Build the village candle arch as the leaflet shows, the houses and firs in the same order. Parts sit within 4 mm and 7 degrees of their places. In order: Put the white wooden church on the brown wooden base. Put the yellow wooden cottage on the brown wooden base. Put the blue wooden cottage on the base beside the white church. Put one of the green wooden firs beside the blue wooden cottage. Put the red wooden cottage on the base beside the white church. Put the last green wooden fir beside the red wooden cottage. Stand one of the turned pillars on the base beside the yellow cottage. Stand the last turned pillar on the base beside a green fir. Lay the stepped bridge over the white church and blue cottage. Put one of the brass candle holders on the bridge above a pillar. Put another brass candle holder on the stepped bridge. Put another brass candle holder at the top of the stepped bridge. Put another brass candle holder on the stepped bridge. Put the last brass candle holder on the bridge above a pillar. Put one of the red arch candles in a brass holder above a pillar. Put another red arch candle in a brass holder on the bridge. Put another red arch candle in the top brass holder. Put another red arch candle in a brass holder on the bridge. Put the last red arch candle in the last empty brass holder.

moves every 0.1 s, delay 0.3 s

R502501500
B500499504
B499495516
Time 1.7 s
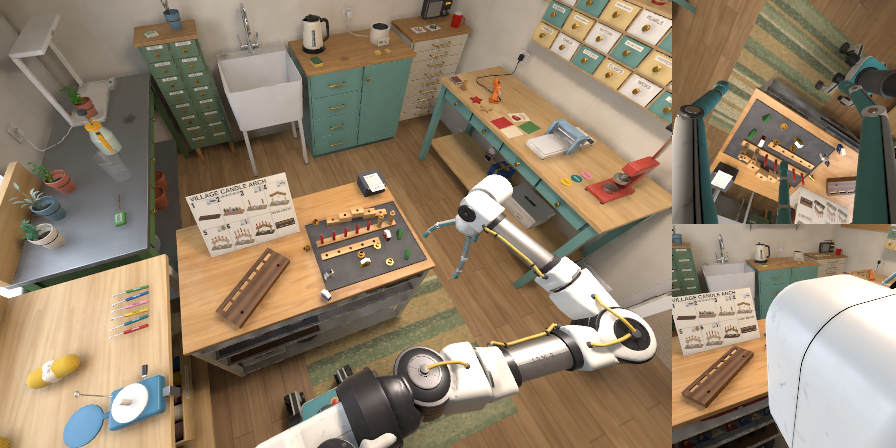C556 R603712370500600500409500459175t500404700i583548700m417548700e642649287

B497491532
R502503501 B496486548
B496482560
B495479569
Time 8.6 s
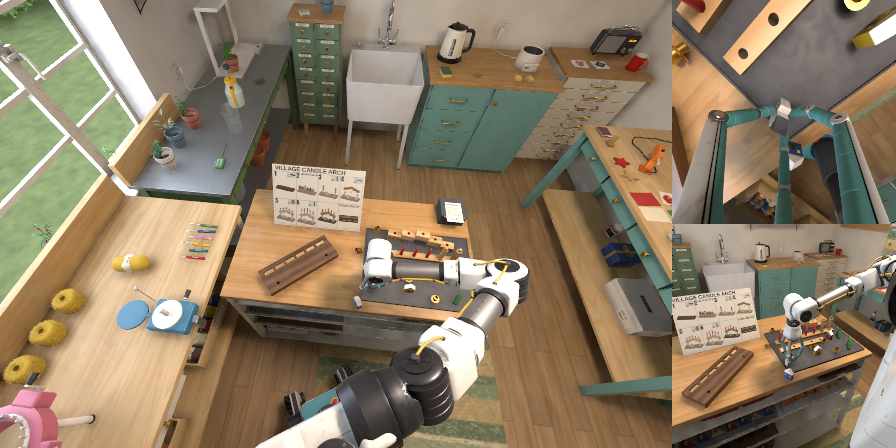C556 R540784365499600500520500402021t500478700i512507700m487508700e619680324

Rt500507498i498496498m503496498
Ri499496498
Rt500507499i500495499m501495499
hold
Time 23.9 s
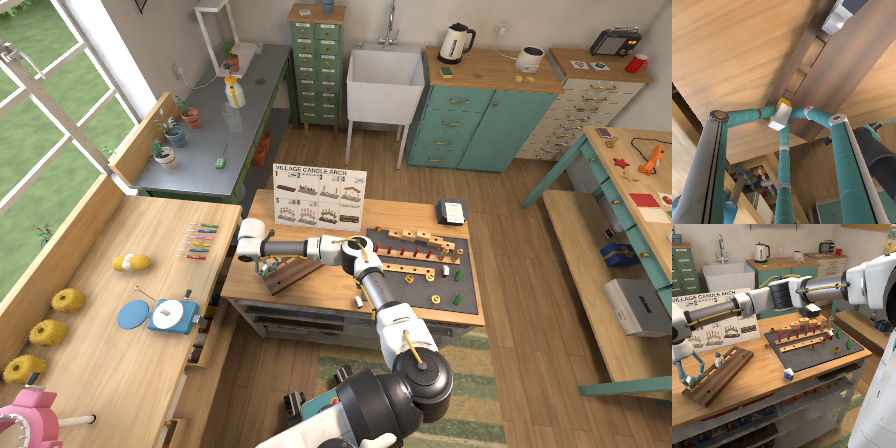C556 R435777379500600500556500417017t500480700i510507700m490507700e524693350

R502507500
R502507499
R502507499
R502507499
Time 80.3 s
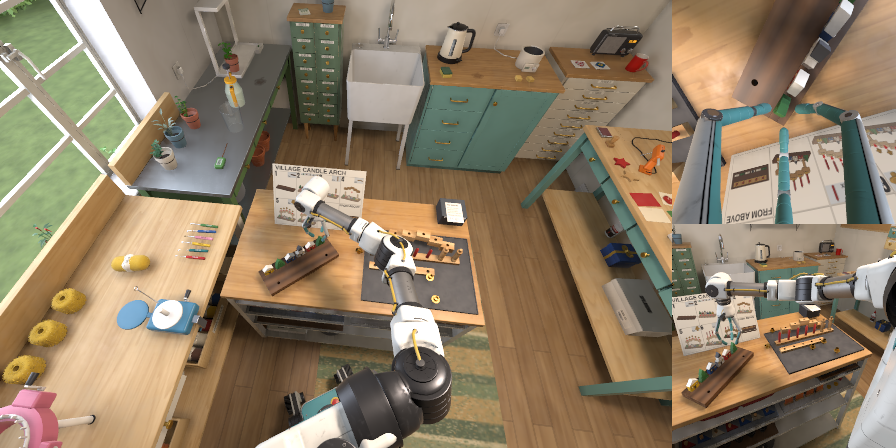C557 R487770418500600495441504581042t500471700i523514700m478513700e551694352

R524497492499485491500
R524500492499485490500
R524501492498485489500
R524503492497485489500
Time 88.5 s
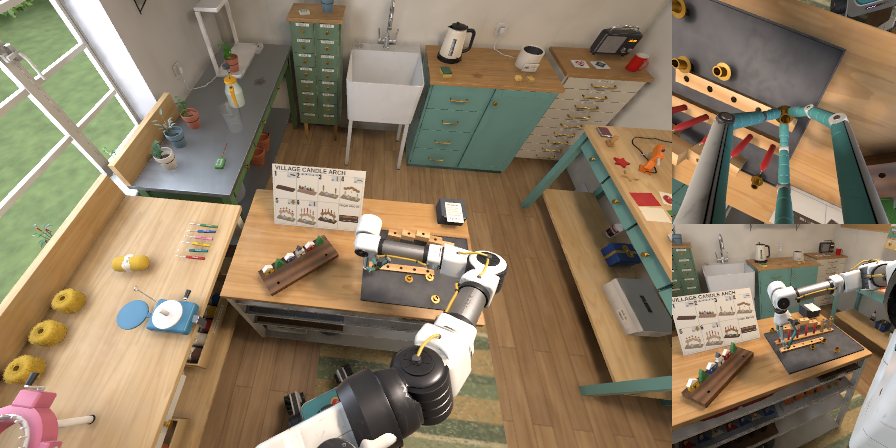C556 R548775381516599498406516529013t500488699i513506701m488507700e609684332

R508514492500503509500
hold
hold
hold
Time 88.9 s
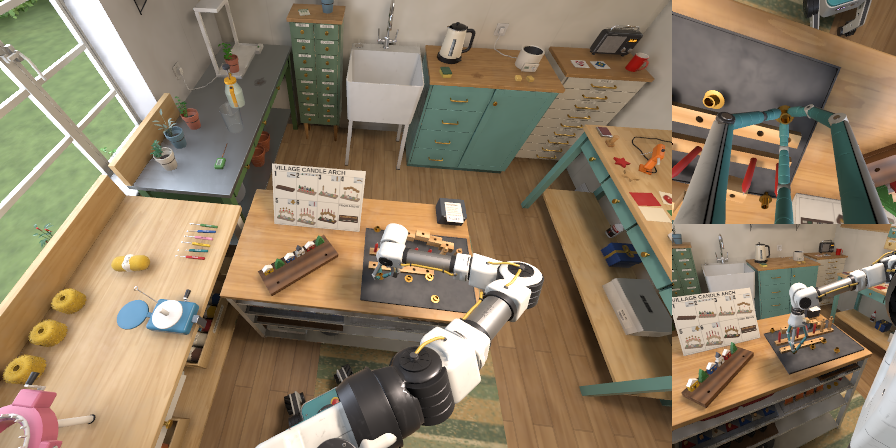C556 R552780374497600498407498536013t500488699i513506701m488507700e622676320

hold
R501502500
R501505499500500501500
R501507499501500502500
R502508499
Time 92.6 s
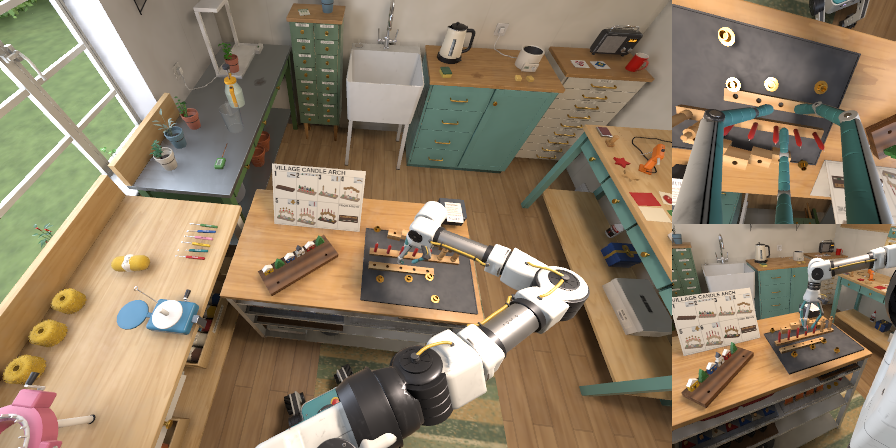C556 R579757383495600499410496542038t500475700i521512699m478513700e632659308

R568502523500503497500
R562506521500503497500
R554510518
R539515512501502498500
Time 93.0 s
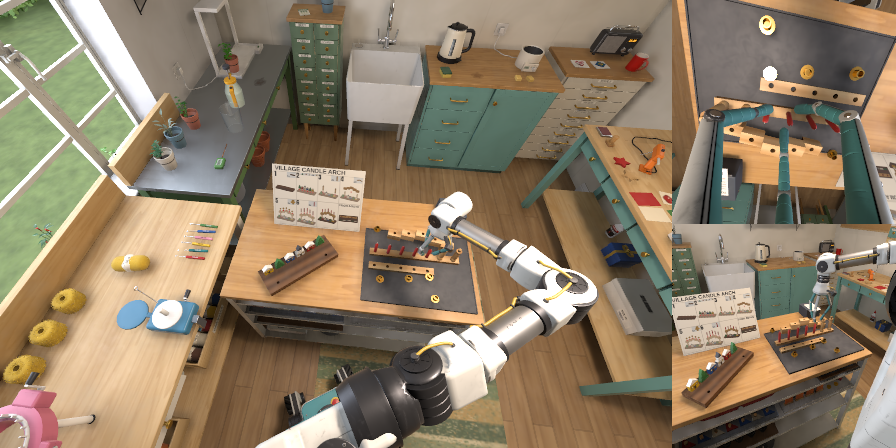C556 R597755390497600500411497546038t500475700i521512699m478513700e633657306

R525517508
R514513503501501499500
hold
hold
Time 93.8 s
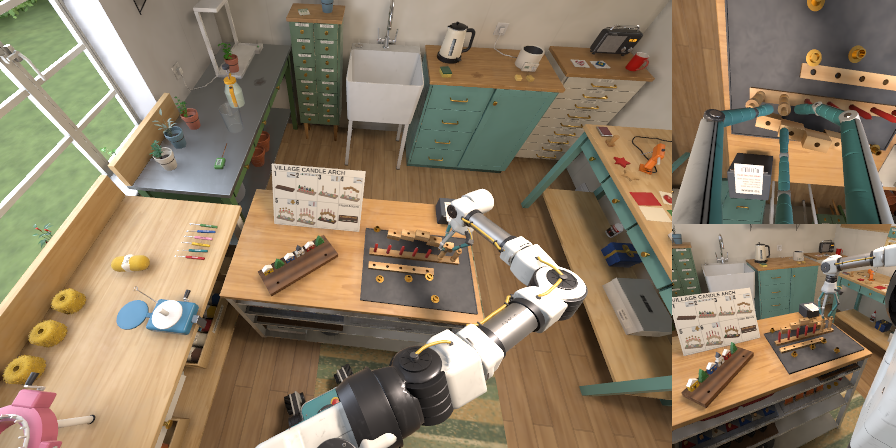C556 R621760399500600500413500549038t500475700i521512699m478513700e631661309

R499501499
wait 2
R499510499
R499518499
R499526498
R500526499
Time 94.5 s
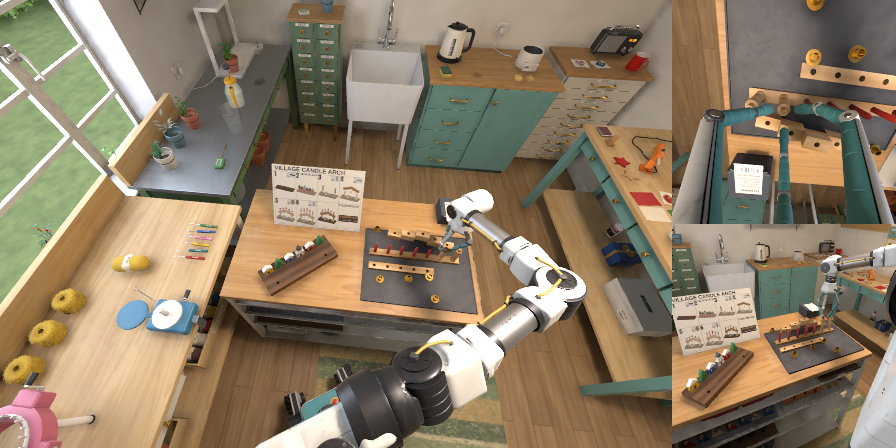C556 R621760399500600500413500549038t500475700i521512699m478513700e631661309

R501519498
hold
hold
hold
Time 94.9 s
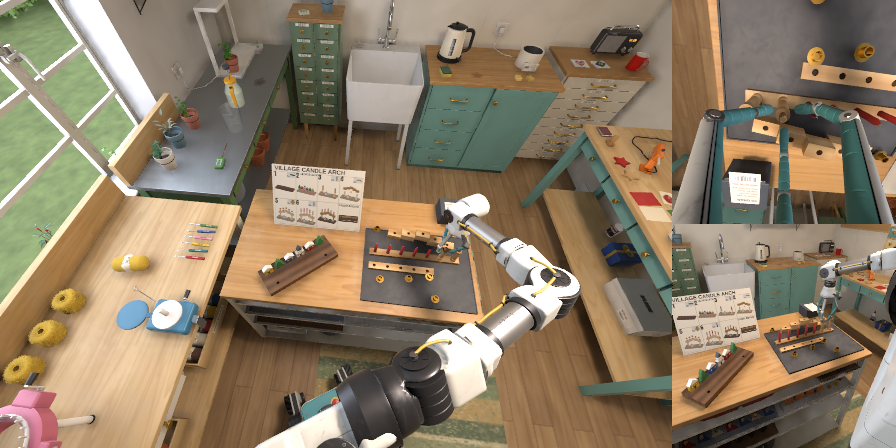C556 R621767399500600500413500549038t500475700i521512699m478513700e630663310

R500501499
hold
Rt500510500i492495500m509495500
hold
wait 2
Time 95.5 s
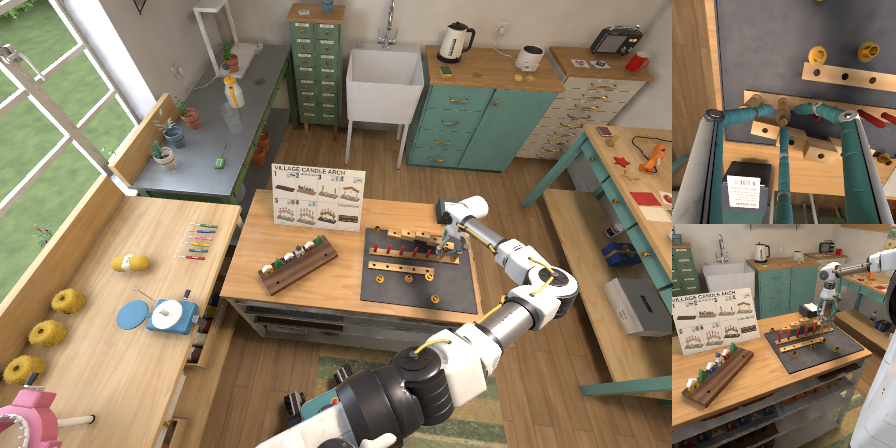C556 R620769399500600500413500549038t500475700i521512699m478513700e630664311

Rt500503500i496498500m503498499
Rt500504499i494497499m505496498
Rt500505499i493497499m506495498
Rt500506498i492496497m508495497
Rt500507498i492495497m509495497
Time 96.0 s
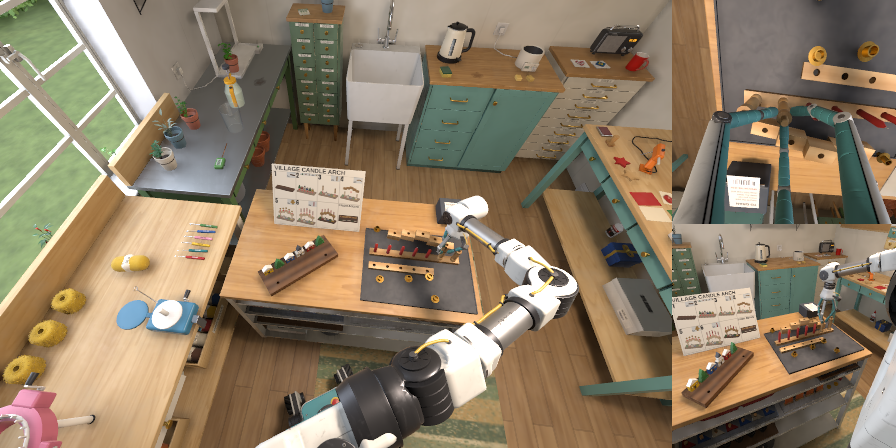C556 R620769399500600500413500549021t500483700i515509700m485509700e630664311

Rt500507497i492495495m510495496
hold
hold
hold
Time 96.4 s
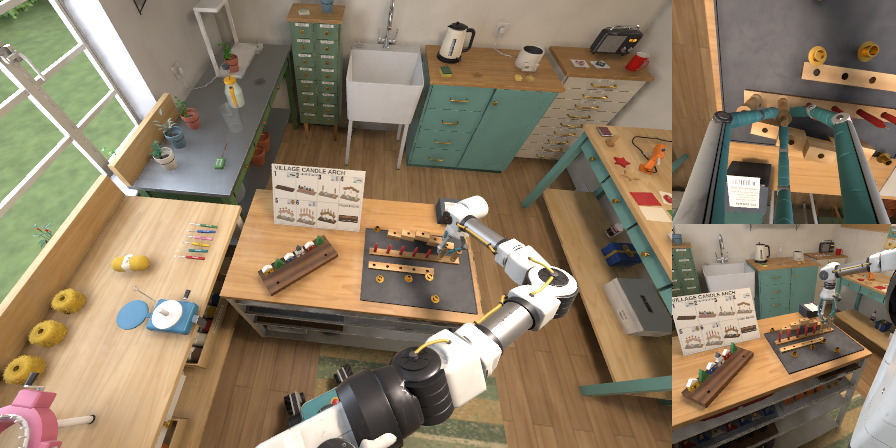C556 R620769399500600500413500549020t500484700i514508700m485508700e630664311

hold
R500493499
R500484499
R500468499
R498456498
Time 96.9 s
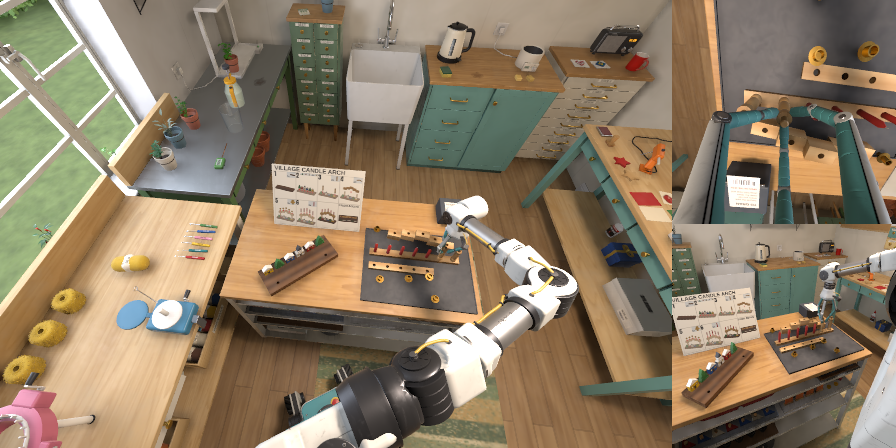C556 R620769399500600500413500549019t500484699i514508699m486508699e630664311

R488446496
R475444494
R457450491
R443460489
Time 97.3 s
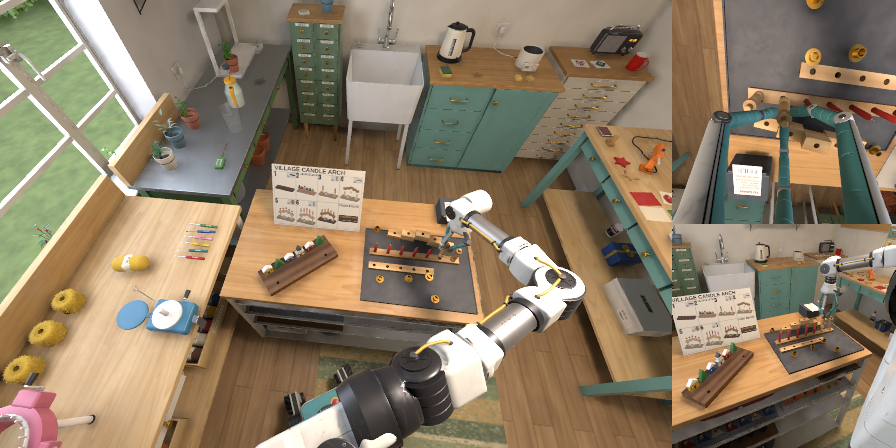C556 R620759399500600501413500549019t500484699i514508699m486508699e631661309

R433472487499500500500
R428480487
R426486486
R425489486
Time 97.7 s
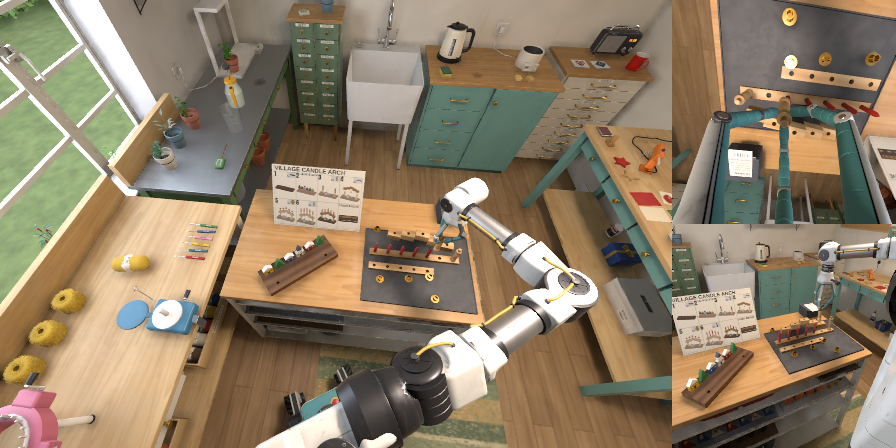C556 R607744397500600501413500549019t500484699i514508699m486508699e632657307

R425492485e484519528
R424494485e480519531
R424496486
R424497486
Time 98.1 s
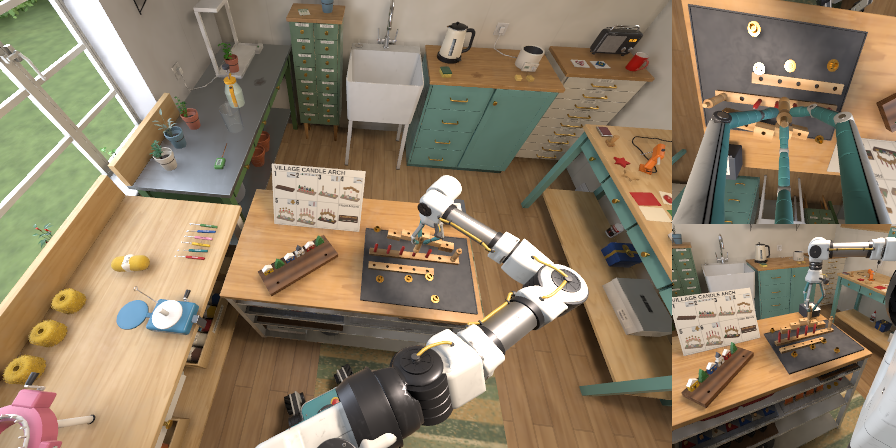C556 R583739393500600500413500549019t500484699i514508699m486508699e631659310

R425498486
R425499486
R425500486
R425501485
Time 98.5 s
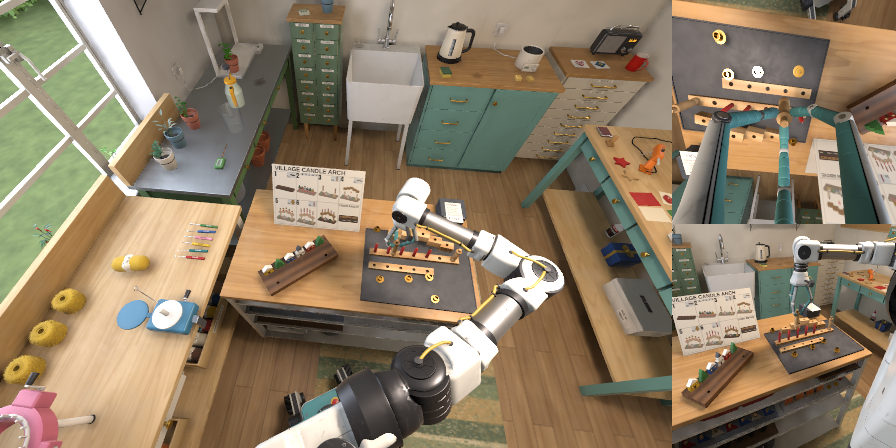C556 R562738389500600500413500549019t500484699i514508699m486508699e625665319

R425502486
R425502485e445523541
R425503486e441519540
R425503486e438519537
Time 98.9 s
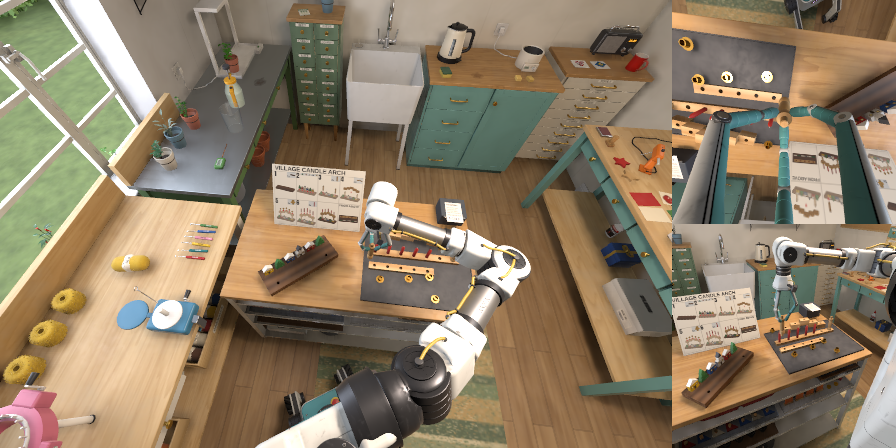C556 R536737384500600500413500549019t500484699i514508699m486508699e615673330

R425505486e435518534
R426506486
R426507486
R426508486e430508525
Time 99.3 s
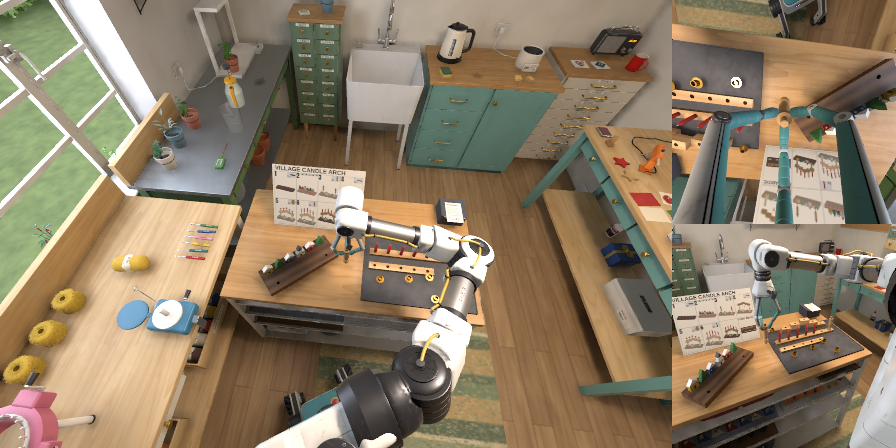C556 R512738380501600500413501549019t500484699i514508699m486508699e599679341

R426510486e430500523
R426512486e429499519
R427514486
R428518486
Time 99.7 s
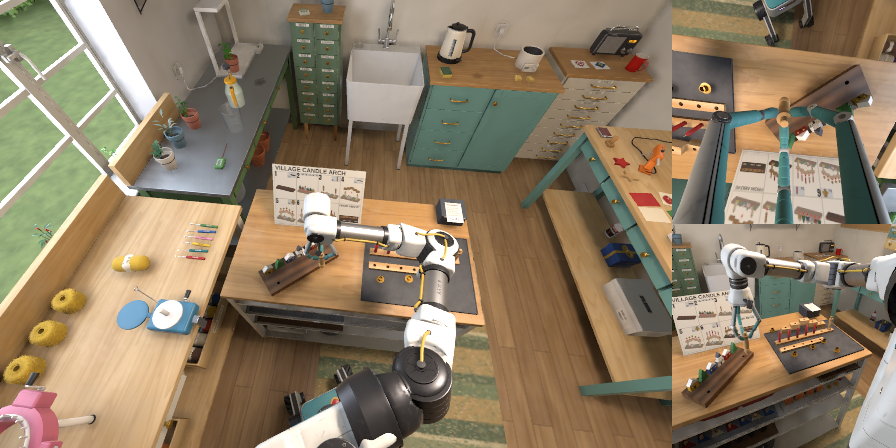C556 R488740376501600499413501549019t500484699i514508699m486508699e580685350

R430523487
R434529487
R444536489
R456540491
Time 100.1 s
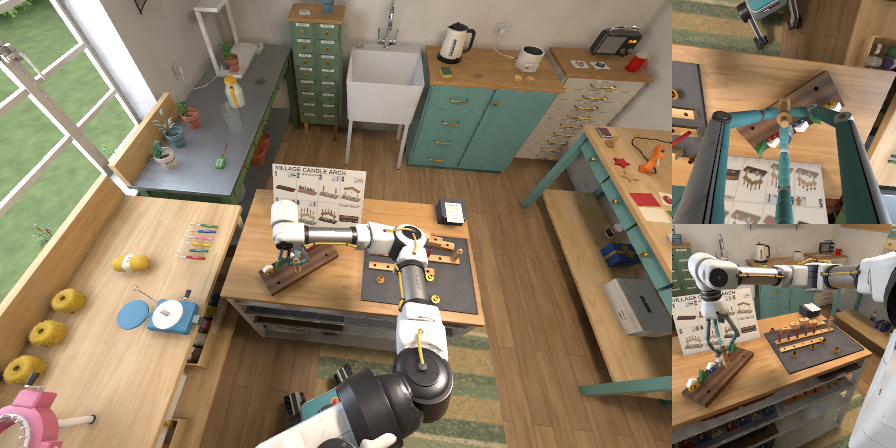C556 R468744372501600499413501549019t500484699i514508699m486508699e559685355

R473537494
R487531496
R496520498
hold
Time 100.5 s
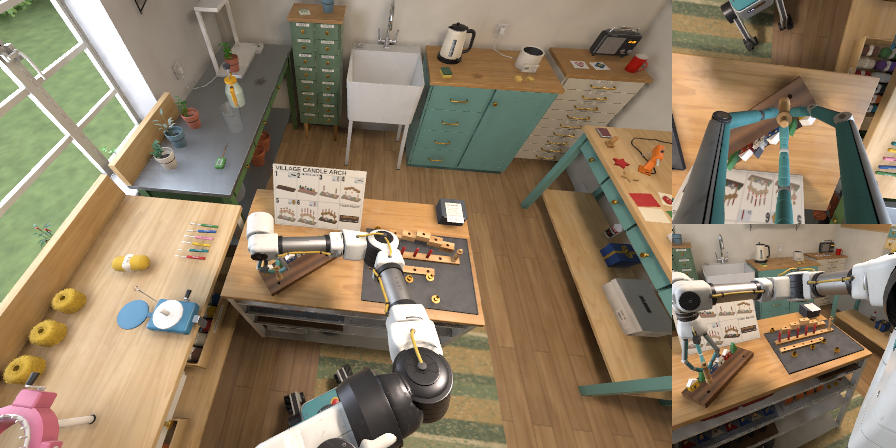C556 R447756368501600499413501549019t500484699i514508699m486508699e541690354

hold
hold
hold
hold
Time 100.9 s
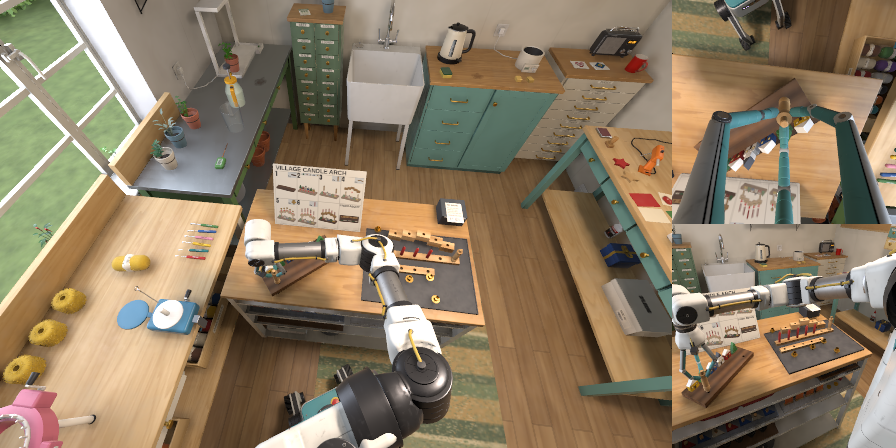C556 R445762368500600500413500549019t500484699i514508699m486508699e538694352

hold
R503500499
R503500500
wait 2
R502500499
R502500499
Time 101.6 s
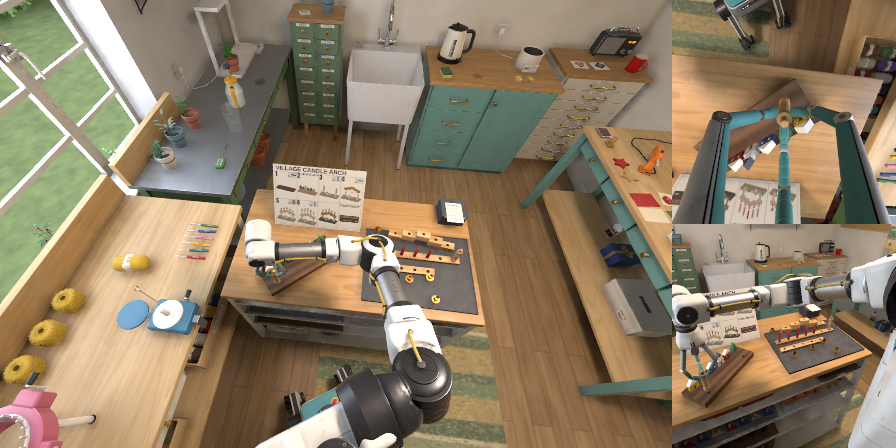C556 R445762368500600500413500549019t500484699i514508699m486508699e538694352

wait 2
R502503498503500500500
R502505498505500499500
R502506498
R501506498
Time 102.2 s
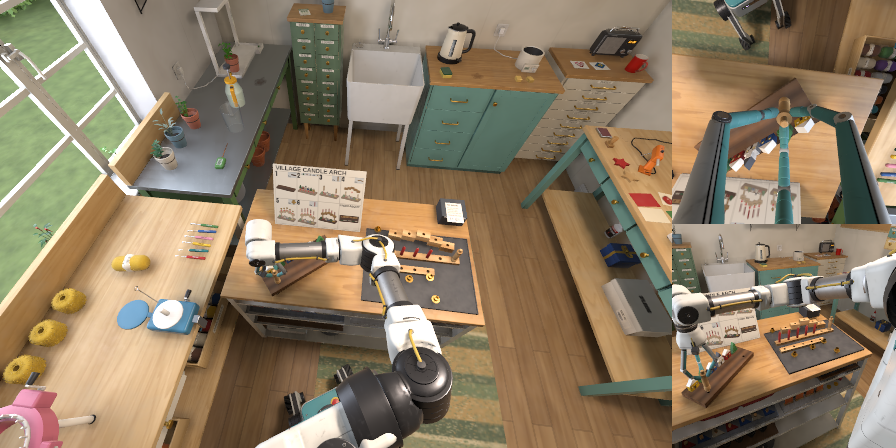C556 R445762368500600500413500549019t500484699i514508699m486508699e538694352

R501507499
R501508499e492500499
R502508499e493498500
R502508499e493500499
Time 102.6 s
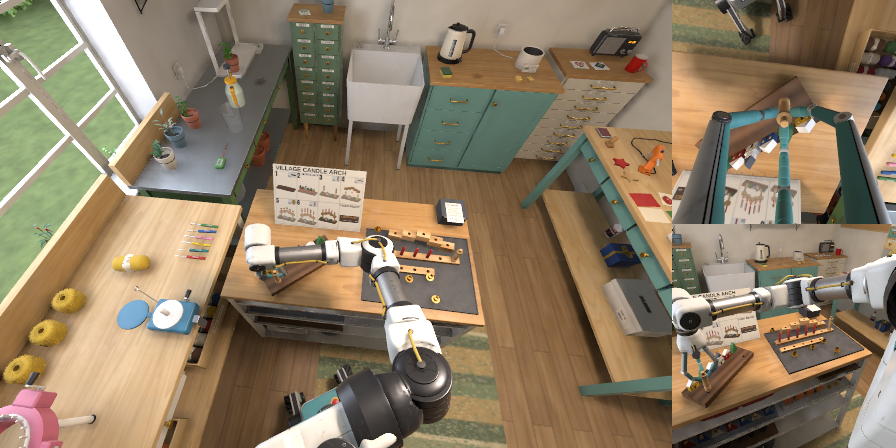C556 R445764368501600504413499549019t500484699i514508699m486508699e538695352

R502508499e493501499
R502508499
R501508499
hold
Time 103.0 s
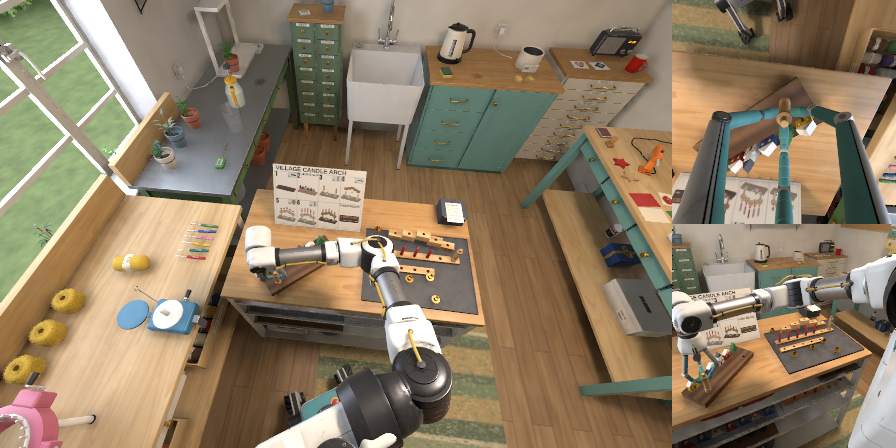C556 R445766368501600504413499549019t500484699i514508698m486508699e538695351

hold
hold
hold
hold
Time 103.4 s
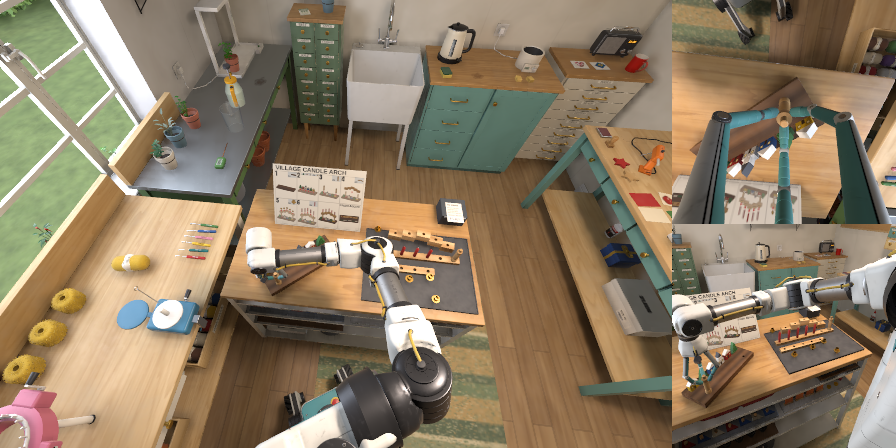C556 R445768368501600504413499549019t500484699i514508698m486508699e538696351

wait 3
Rt500500501i500500501m501500500
Rt500500501i500500501m501500500
Rt500499500i501500500m499500500
Rt500499499i501500499m499500500
R502494499t500498499i501501499m498501500
R503486500t500497500i502502500m498501500
R509474501t500493500i505503500m494503500
R519467502i505503501
R537468505
R555474507
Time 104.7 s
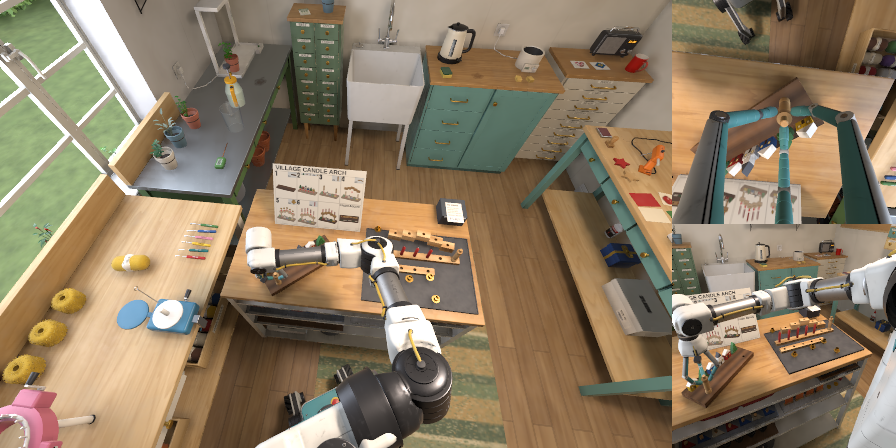C556 R445767368501600504413499549025t500481699i516510699m483510700e538695351

R568483509t500499500
R574488510i501500500e561489499
R576492510499500500500
R576493510
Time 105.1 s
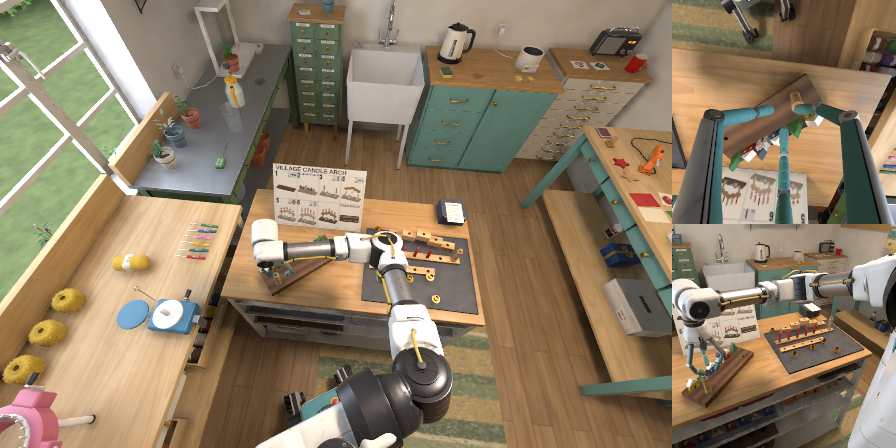C556 R454757369501600504413499549037t500475699i521512699m478512700e548692354

R577495510
R576496510499500500500
R576497510
R576498510
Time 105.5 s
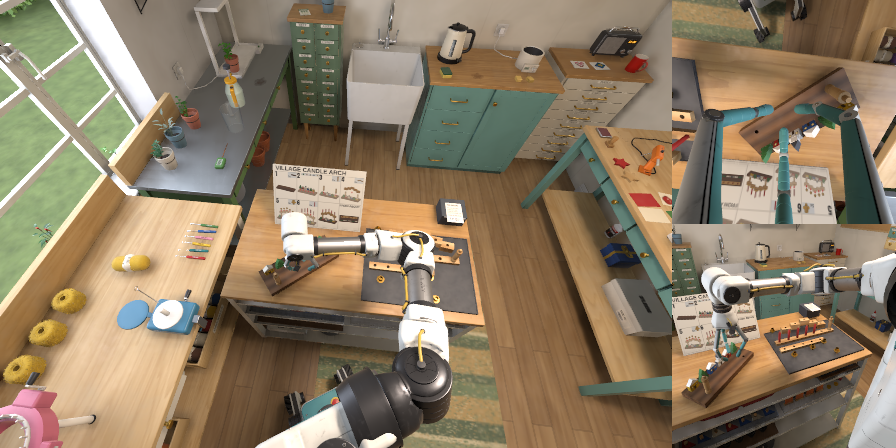C556 R477754373500600504413498549038t500475699i522512700m478512700e569689352

R577498511
R577499511
R577499511
R576499511499500500500e545477472
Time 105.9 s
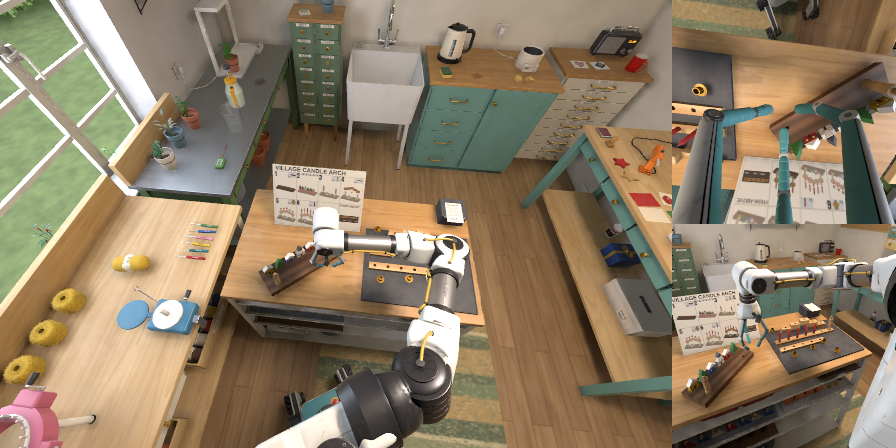C556 R497753376500600503413498549038t500475699i522512700m478512700e590685346

R576500510
R576500510
R577501510
R577501510
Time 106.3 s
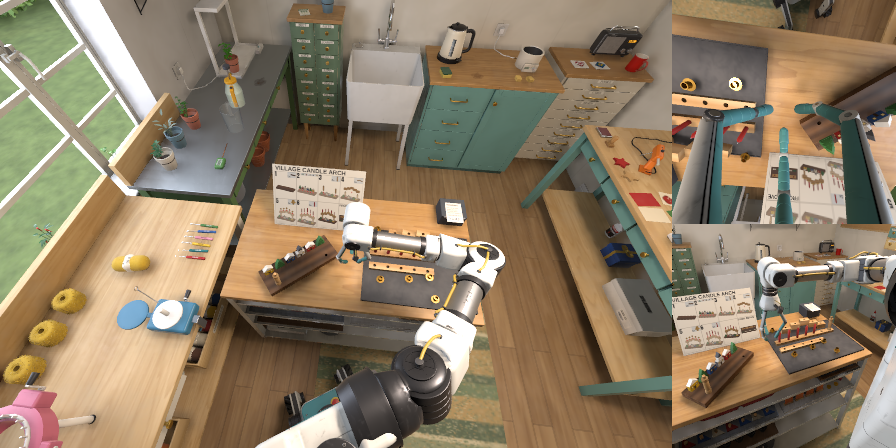C556 R523752380500600503413499549038t500475699i522512700m478512700e608678335

R577501510
R577501511
R577502511
R577502511499500500500
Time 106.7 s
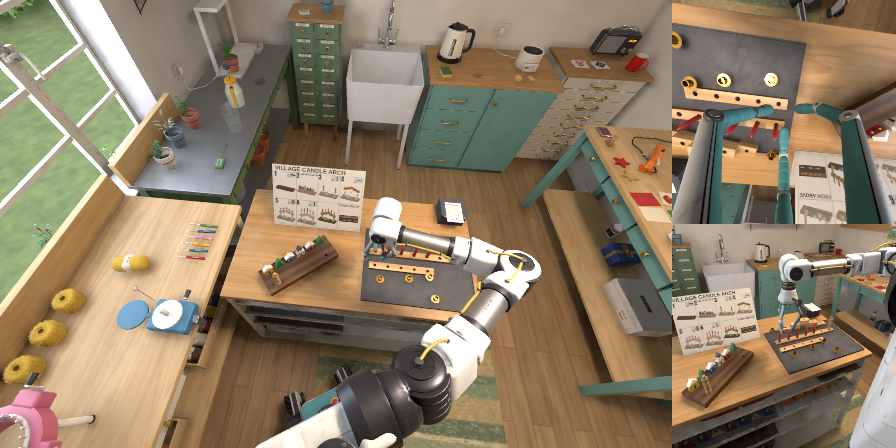C556 R544751383500600502413499549038t500475699i522512700m478512700e621670324

R577503510
R576503510
R576504510
R577504510
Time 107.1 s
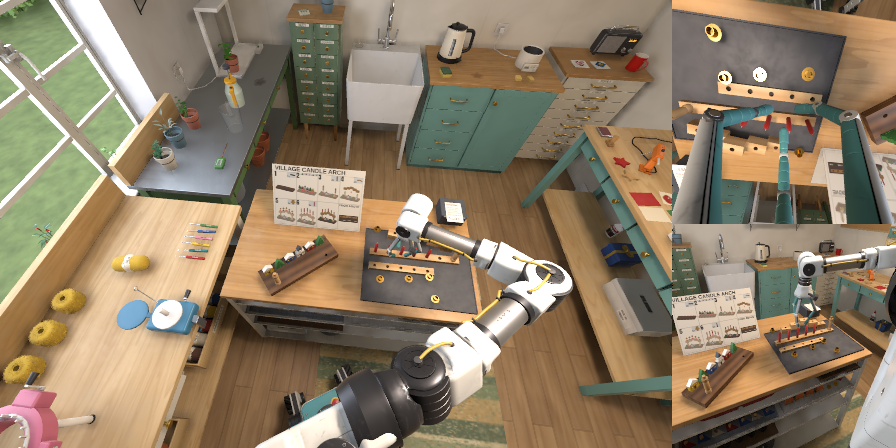C556 R570752387500600502413499549038t500475699i522512700m478512700e629663314

R577505511
R576506511
R576508510
R574510509500500500500
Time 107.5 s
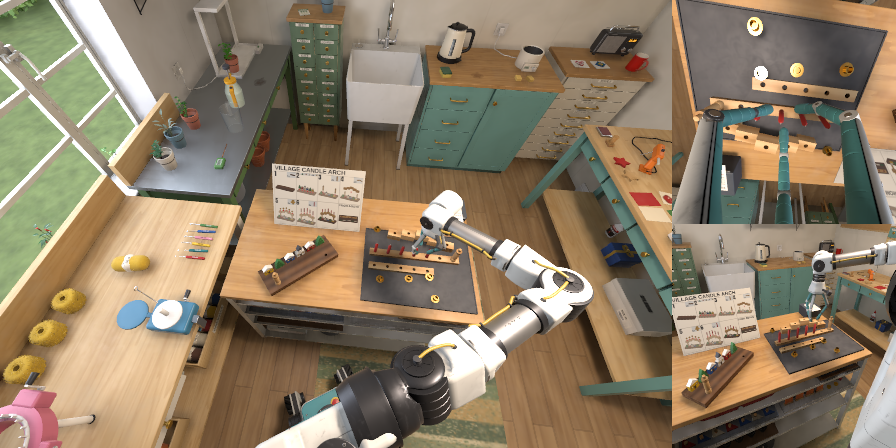C556 R594752391500600501413499549038t500475699i522512700m478512700e633658307

R569512509
R560514508
R545516506
R531516503500500499500
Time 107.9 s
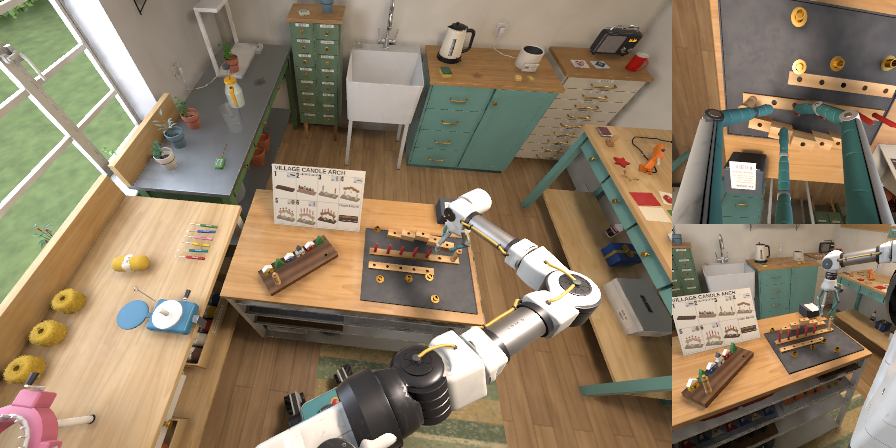C556 R617754395499600501413499549038t500475699i522512700m478512700e634657305

R517512501
hold
hold
hold
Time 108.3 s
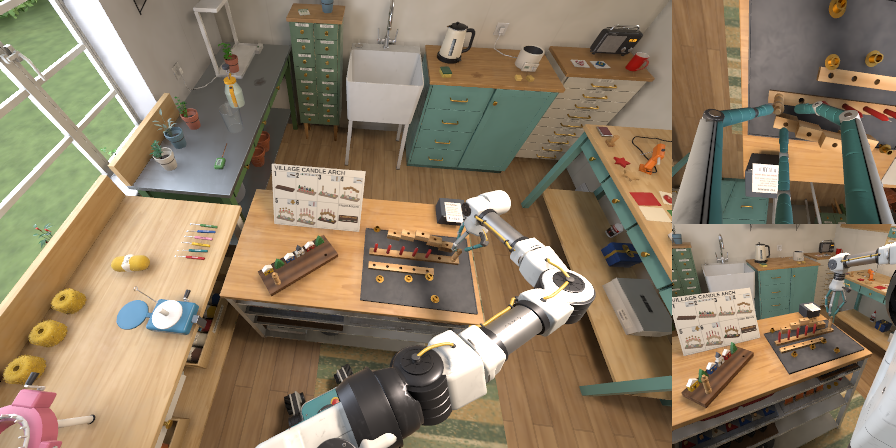C556 R633759397499600501413499549038t500475699i522512700m478512700e632659307

hold
hold
hold
R499500498
hold
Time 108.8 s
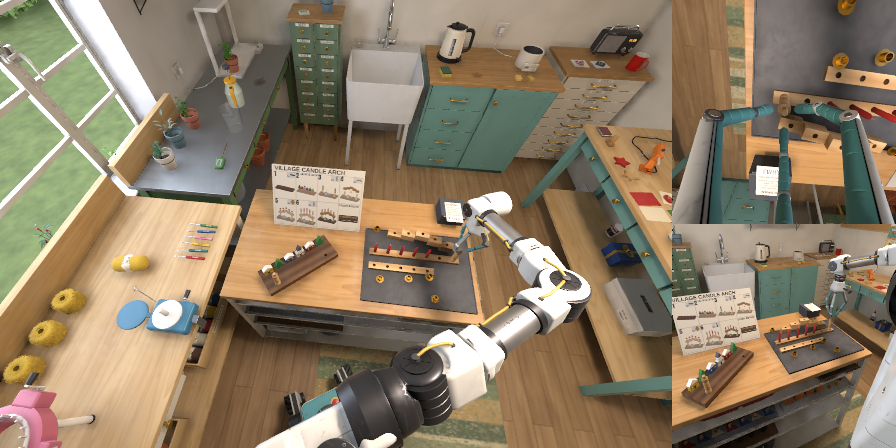C556 R635761397500600500413499549038t500475699i522512700m478512700e632659307

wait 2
R499509499
R500518499499500500500
R500525499
R500525499
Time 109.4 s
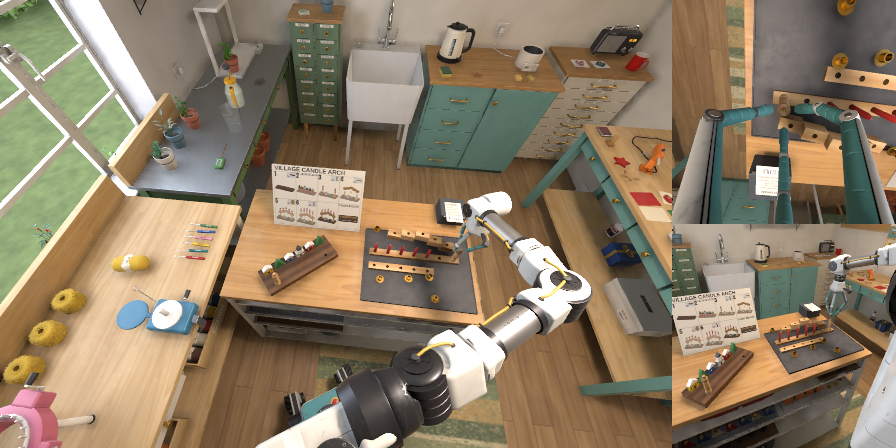C556 R635760397500600501413500549038t500475699i522512700m478512700e632659307

R500518499
hold
R501504498
hold
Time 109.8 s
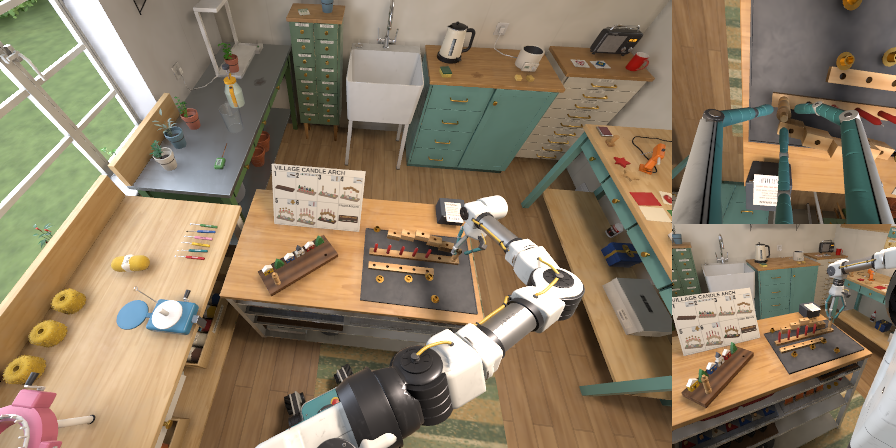C557 R635767397500600499413500549038t500475699i522512700m478512700e631662309

hold
hold
Rt500510500i491495500m509495500
hold
hold
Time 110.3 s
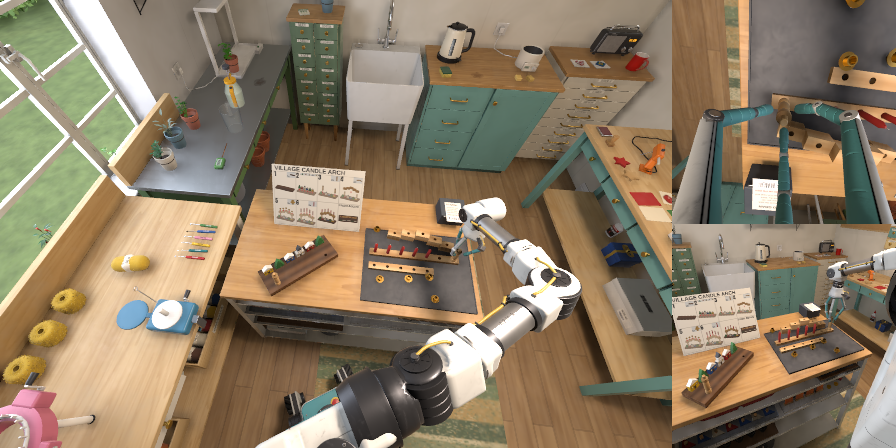C556 R635769397500600499413500549038t500475699i522512700m478512700e630663310

hold
Rt500503500i496498499m504498499
Rt500505500i495497499m505498498
Rt500506500i493497498m506497497
